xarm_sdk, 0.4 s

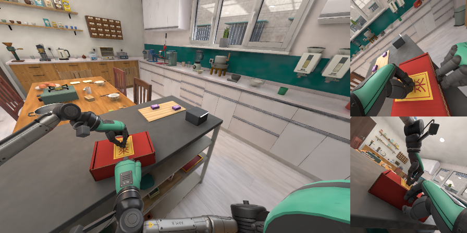R 452 -2 48, 64 -4 -76, 76 -7 64, 13, tips 15 32 125, 23 61 125, 6 59 124, -10 40 66, -22 39 60. L 556 -2 86, -4 -9 -100, -29 96 -7, 0, tips 16 -44 124, 24 -50 125, 7 -48 124, -10 -43 56, -22 -42 51. Base. Head -25 25. Camera 141 -39 462, 76 -38 -53, -42 -91 6
right.set_servo_cartesian([451.7, -1.8, 47.8, 139.9, -0.6, 85.4])
right.set_gripper_position(112)
right.move_thumb(15.4, 32.1, 124.7)
right.move_index(23.1, 60.8, 125.3)
right.move_middle(5.9, 58.7, 124.3)
right.move_ring(-10.0, 40.1, 66.2)
right.move_little(-21.6, 38.8, 59.5)
left.set_servo_cartesian([556.0, -2.5, 86.3, -175.8, -3.8, -163.6])
left.set_gripper_position(0)
left.move_thumb(15.8, -43.9, 123.5)
left.move_index(24.0, -50.1, 125.4)
left.move_middle(6.6, -48.4, 123.8)
left.move_ring(-10.1, -43.1, 56.2)
left.move_little(-22.3, -42.2, 51.2)
base.move(0.0, 0.0, 0.0)
head.move(-25.0, 25.0)

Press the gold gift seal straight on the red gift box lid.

right.set_servo_cartesian([454.0, -1.8, 45.2, 140.3, -0.6, 85.4])
right.set_gripper_position(135)
right.move_thumb(15.3, 31.9, 124.6)
right.move_middle(6.9, 65.0, 126.3)
right.move_ring(-10.1, 40.2, 66.0)
right.move_little(-21.2, 39.3, 59.1)
left.set_servo_cartesian([517.9, 0.9, 81.2, -176.1, -4.3, -163.6])
left.move_thumb(16.9, -59.0, 117.5)
left.move_index(21.3, -41.8, 121.4)
left.move_middle(5.8, -42.5, 121.5)
left.move_ring(-10.2, -42.8, 56.2)
left.move_little(-21.8, -41.7, 51.5)
base.move(0.2, 0.0, 0.0)
